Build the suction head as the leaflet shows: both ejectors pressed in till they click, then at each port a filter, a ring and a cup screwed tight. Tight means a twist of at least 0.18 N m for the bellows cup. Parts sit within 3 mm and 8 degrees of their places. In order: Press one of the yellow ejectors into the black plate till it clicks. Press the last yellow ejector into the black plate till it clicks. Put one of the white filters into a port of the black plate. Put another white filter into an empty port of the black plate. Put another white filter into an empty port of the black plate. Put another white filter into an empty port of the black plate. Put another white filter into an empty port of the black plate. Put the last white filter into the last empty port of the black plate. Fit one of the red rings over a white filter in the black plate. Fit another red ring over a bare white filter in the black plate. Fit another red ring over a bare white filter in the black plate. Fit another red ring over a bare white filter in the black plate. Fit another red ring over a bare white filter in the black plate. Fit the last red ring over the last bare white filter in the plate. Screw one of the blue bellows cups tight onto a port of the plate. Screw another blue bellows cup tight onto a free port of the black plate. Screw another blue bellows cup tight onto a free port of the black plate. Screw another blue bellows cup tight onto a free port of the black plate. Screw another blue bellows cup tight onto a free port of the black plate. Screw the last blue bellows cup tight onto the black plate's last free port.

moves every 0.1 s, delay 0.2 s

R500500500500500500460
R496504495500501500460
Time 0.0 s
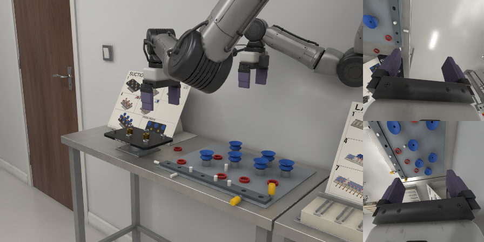C515 R558556552500600500568500573094e629535520 L484564506500600500432500427094e507523428

R490511488500503500460
R484519478500505500500
R481526470500506500500
R481530464500507500460
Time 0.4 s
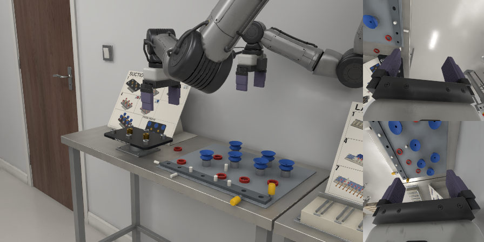C515 R556559549500600500570500571089e628535518 L484564506500600500432500427094e507523428

R484532461500508500461
R489533460500508500500
R494534460500507501500
R501534460500506501500
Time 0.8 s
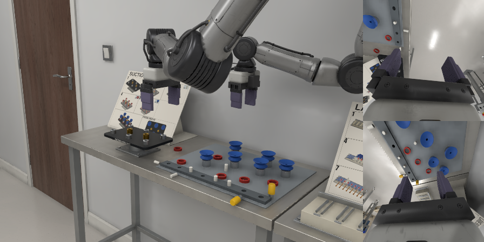C515 R548571534501600500577500563053e623538507 L484564506500600500432500427094e507523428

R506534459500506500500
R512533460500505500500
R516532461500505500500
R520531462500505500500
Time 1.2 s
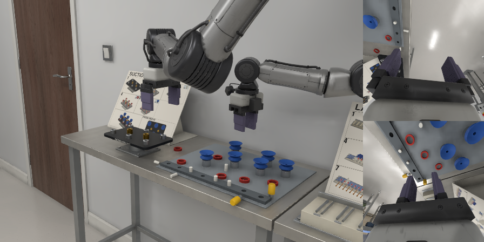C515 R548586517500600500583500556036e625540493 L484564506500600500432500427094e507523428

R521530462500504500500
R522529464500504500500
R521528465500504500500
R517523471500503501500
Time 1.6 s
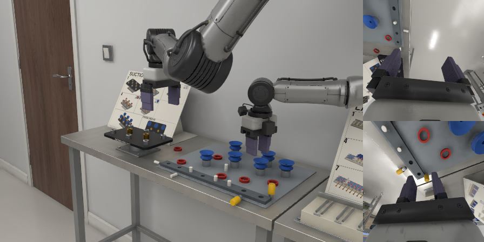C515 R556599501500600500586500550036e633540481 L484564506500600500432500427094e507523428

R513517479500503501500
R508511487
R504506492
R502503497
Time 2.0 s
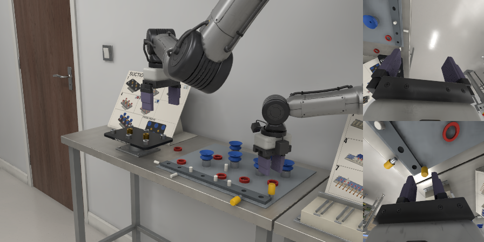C515 R563608490500600500589500546036e639539473 L484564506500600500432500427094e507523428

hold
hold
hold
R501512499
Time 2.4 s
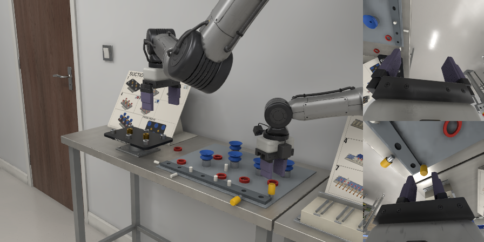C515 R564609488500600500589500546036e640539472 L484564506500600500432500427094e507523428

R501523499
R501527500
R500523500500500500464
R500516500
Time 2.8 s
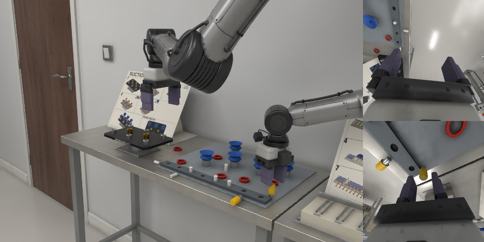C515 R564616488500600500589500546036e639539472 L484564506500600500432500427094e507523428

R500508500
R500503500
R500501500
hold
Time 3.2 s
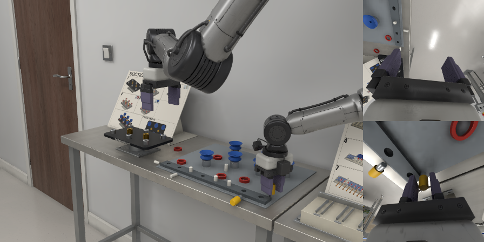C515 R564621488500600500589500546024e636539474 L484564506500600500432500427094e507523428

hold
R500490500e505500501 L502500493
R500479500e509500499 L504499484
R501474498e511499497 L507499472
